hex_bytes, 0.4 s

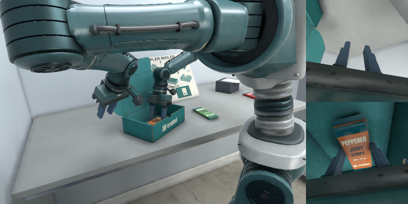R -9 386 863, -17 96 -22, 78 0 -62, 56. L -176 246 637, -44 81 38, -64 1 -77, 30. Base. Camera 421, -2 33 94, 100 7 0

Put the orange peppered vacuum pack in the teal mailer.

82080086880080080054D800800800800800800B96800800800
